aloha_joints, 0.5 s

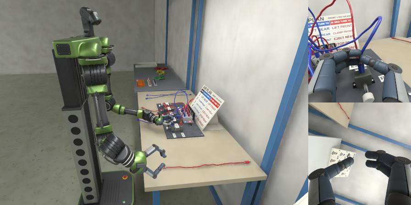R joints 75 13 114 40 -100 -80, 402 -612 282, 97 18 -16, 8 42 91, 24, tips 0 -21 130, 12 20 130, -12 20 131. L joints -16 -9 92 89 -34 -15, 590 26 99, 98 -18 4, -17 -96 -22, 0, tips 0 8 128, 12 -5 130, -12 -7 130. Torso joints 661. Base. Camera 289 -1182 804, 11 91 -40, 99 -12 0
[-0.274, -0.155, 1.600, 1.557, -0.588, -0.253, 0.00, 0.000, 0.008, 0.128, 0.012, -0.005, 0.130, -0.012, -0.007, 0.130, 1.301, 0.224, 1.997, 0.702, -1.754, -1.399, 0.19, 0.000, -0.021, 0.130, 0.012, 0.020, 0.130, -0.012, 0.020, 0.131, 0.661, 0.000, 0.000, 0.000]

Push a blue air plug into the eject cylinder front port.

[-0.273, -0.148, 1.561, 1.597, -0.589, -0.299, 0.00, 0.000, -0.005, 0.119, 0.012, 0.004, 0.124, -0.012, 0.003, 0.124, 1.299, 0.225, 1.997, 0.700, -1.754, -1.397, 0.19, 0.000, -0.022, 0.129, 0.012, 0.020, 0.130, -0.012, 0.020, 0.130, 0.660, 0.000, 0.000, 0.000]
